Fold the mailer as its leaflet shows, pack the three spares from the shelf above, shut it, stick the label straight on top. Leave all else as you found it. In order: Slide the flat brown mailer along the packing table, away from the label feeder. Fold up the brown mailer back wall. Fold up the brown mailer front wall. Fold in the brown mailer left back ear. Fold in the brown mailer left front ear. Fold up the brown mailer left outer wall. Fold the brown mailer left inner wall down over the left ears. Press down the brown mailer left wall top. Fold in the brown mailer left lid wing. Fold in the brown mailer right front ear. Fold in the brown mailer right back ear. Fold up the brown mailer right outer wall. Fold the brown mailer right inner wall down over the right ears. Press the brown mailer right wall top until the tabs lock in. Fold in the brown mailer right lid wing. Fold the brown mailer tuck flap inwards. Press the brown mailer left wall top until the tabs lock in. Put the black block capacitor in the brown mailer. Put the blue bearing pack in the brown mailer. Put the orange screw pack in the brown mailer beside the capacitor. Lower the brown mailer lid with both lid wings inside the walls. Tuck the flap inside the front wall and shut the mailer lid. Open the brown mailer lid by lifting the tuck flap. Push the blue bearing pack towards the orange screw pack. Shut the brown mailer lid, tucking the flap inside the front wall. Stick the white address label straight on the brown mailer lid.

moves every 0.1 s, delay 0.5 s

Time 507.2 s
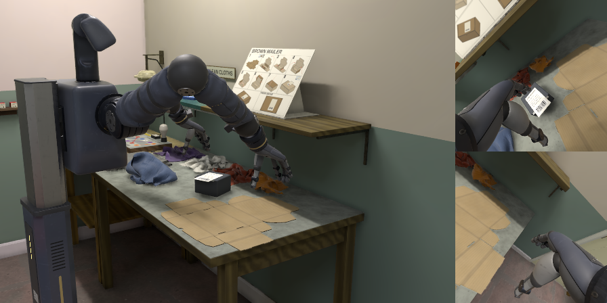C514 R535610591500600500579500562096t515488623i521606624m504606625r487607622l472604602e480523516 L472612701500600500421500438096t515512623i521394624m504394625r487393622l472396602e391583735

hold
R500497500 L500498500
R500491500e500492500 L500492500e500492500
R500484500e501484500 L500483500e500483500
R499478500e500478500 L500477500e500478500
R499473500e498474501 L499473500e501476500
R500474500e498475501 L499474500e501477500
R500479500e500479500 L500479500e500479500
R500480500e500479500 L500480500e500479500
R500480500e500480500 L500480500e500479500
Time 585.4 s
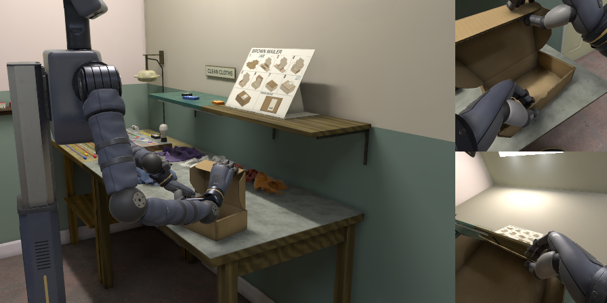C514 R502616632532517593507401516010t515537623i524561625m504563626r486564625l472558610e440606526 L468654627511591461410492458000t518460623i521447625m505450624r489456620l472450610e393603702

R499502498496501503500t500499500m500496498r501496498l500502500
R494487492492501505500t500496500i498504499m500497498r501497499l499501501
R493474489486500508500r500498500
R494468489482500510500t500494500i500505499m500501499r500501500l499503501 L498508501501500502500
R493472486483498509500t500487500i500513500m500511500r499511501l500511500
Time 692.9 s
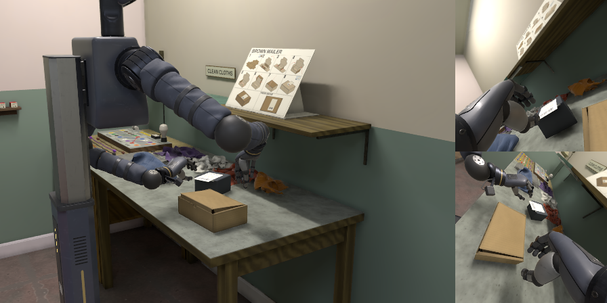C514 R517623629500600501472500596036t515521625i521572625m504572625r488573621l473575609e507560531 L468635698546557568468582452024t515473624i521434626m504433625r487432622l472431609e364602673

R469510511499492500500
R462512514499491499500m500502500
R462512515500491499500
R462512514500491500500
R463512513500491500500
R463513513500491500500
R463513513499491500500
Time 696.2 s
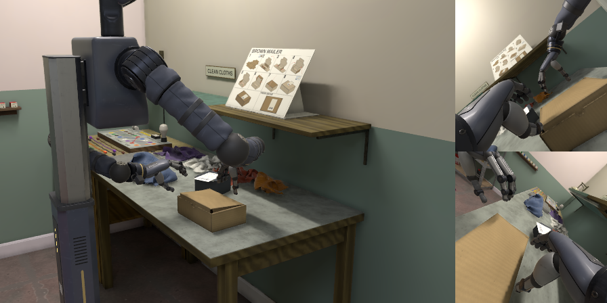C514 R507637664487598517443478579088t515495625i521598626m504597625r488598622l473597606e507579566 L460631651562571533437570467058t515490624i521417626m504417625r487417622l472415610e350596670

R492511493e497502494 L514504507
R494505495 L508500508
R497501498500500500500 L507499507
L506494505
Rt500503501i501498501m500499500 L505490504t499497501
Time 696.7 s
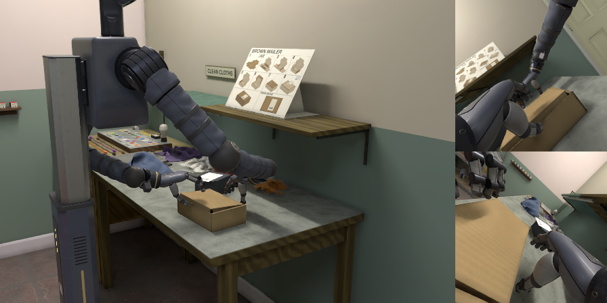C514 R510652663480594527444466576088t515495625i521598626m504597625r488598622l473597606e500586571 L477640639562577517426564480058t515490624i521417626m504417625r487417622l472415610e363601669

Rt500508501i501496501m500498500 L504487503t498495501
Rt500513502i501493501m500497500 L503486503t498493501
Rt501516501i501491501m500496500 L504486504t498491500
Rt501510501m500498500 L505487505t498491500
Rt501502500i502497501 L506488505t497491500
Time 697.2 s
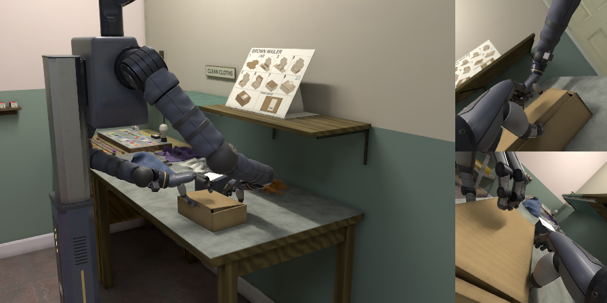C514 R509654662480594528444466575088t515495625i520598625m504597625r488598622l473597606e500586569 L481639641562577516426564481062t516494624i521417626m504417625r487417622l472415610e365602670

Rt501495499i502500500m500502500 L506488506t497491499
Rt501493499i502501500 L506488506t496491499
Rt501492499i502502500m500503500 L506488506t496491499
Rt501493499 L506488506
Ri502502500 L505487505e504502503
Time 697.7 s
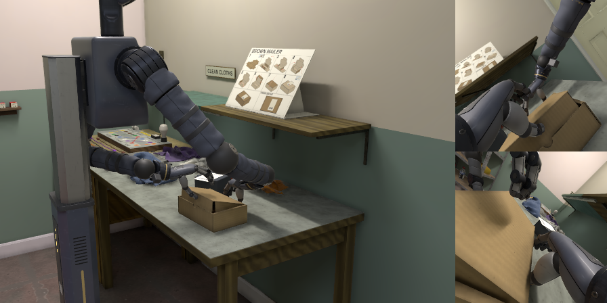C514 R509654662480594528444466575069t514510626i519593626m504594625r488598622l473597606e500586570 L483631642562577516425564480060t517492625i521417626m504417625r487417622l472415610e364601668

Rt501496500 L504486504t496494500
Rt501497500i502501500m500501500 L501485501t497496500
Rt501497500i502501500 L495481496
L490479490t499500500
Rt500502500i501499500 L487478487t500502500
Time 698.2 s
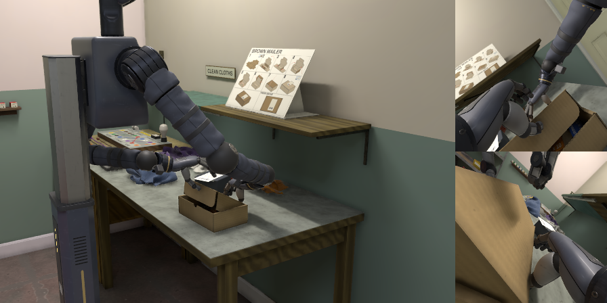C514 R509654662480594528444466576080t514501625i519595626m504597625r488598622l473597606e500586570 L485624644562577516425564480055t515487624i521417626m504417625r487417622l472415610e364602668

Rt500498499i501501499 L487479487t502505500
L492487492t502505500
Ri501502500
Ri500502500 L500500500
hold
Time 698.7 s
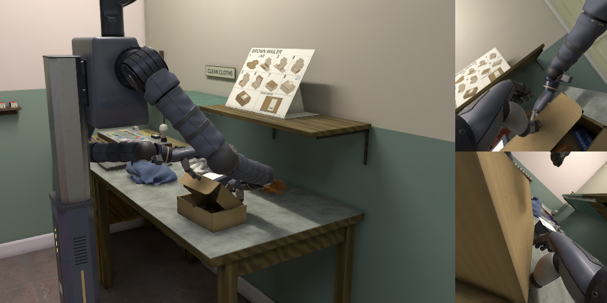C514 R508654661480594528444466575085t515498625i521597626m504597625r488598622l473597606e500586569 L482615641562577516426564481052t512484624i521417626m504417625r487417622l472415610e362601665

hold
Ri500499500
L499500499
hold
hold
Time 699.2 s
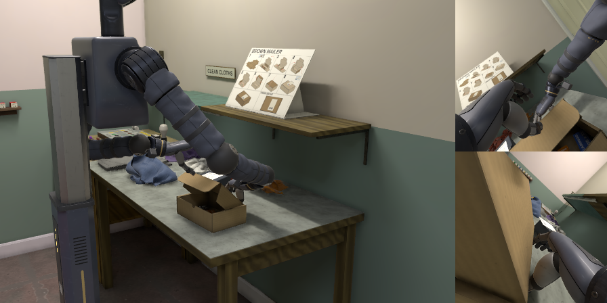C514 R508654661480594527444466575087t515496624i521599625m504597625r488598622l473597606e500586569 L480610639562577516426564481057t514489624i521417626m504417625r487417622l472415610e360600663

hold
L487509488500501501500t501508500i500492500m500492500r500492500l501495499
R499500501 L474519476500502502500e483492499
R497500501 L469523471500502502500e482492500
R497500501500499500500 L470524472t500503500m500498500e486493500
R498500501 L474528475499501501500l500499500
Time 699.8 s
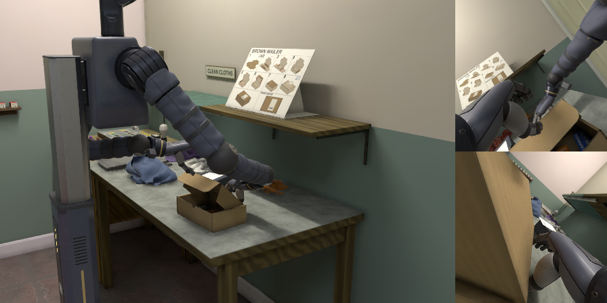C514 R508654661480594527444466575087t515496624i521598625m504597625r488598622l473597606e500586569 L479610638562577516426564481057t514489624i521417626m504417625r487417622l472415610e360600663

R499500501 L481532479499502501500
L492537487500501500500l500498500
L502541494
L509541500500500498500
L514537502l499498499
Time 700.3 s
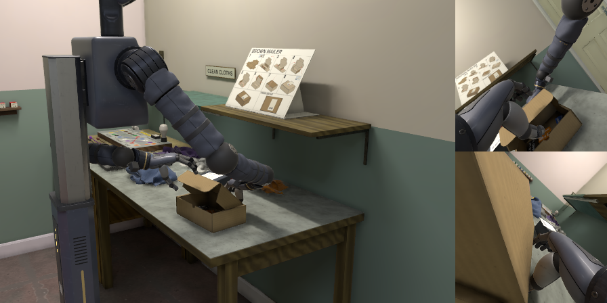C514 R507654662480594527443466575087t515496624i521598625m504597625r488598622l473597606e500586570 L464624624561578514424562482073t515497624i521409626m504409625r487409622l473409609e352596663

L521528506501501499500
L526519510
L525514511499500505500
L522513510497499511500
L519512508496500518500
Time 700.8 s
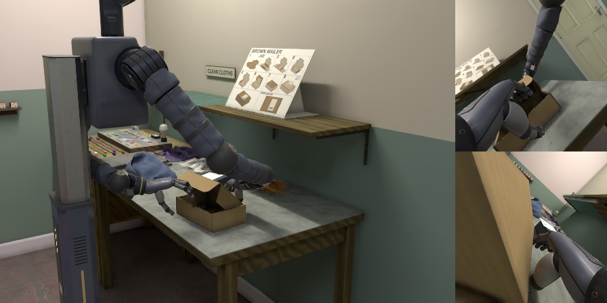C514 R507654662480594527443466575087t515496624i521598625m504597625r488598622l473597606e500586570 L466644621562577514425564483073t515497624i521409626m504409625r487409622l473410609e361600665

L516511508495500522500
L514509507495500521500
L514509506495500519500e520503493
L512508506496500517500e525506505
L509507504497500514500e525506511
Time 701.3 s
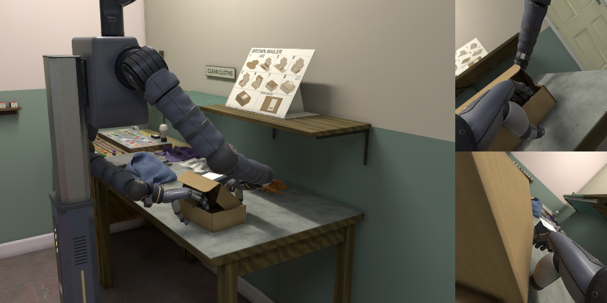C514 R507654662480594527443466575087t515496624i521598625m504597625r488598622l473597606e500586570 L478653627550586512416552482073t515497624i521409626m504409625r487409622l473411609e369602661

L505507502498500510500e518504509
L502506500498501506500
L500504500499500503500
L499502500
hold
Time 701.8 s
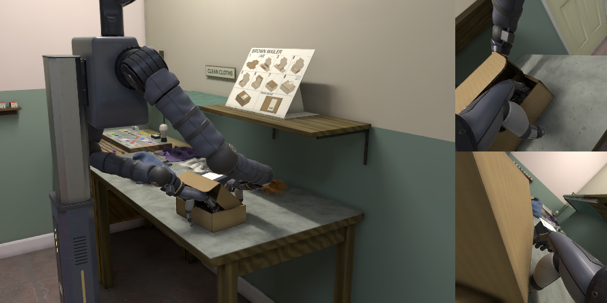C514 R507654662480594527443466575087t515496624i521598625m504597625r488598622l473597606e500586570 L484658629519598505404520479073t515497624i521409626m504409625r487409622l473411609e379604659

hold
L499503501
L500504502
L500504505500498501500
L500504507500496501500e503501505
L501504509500495501500e505502508
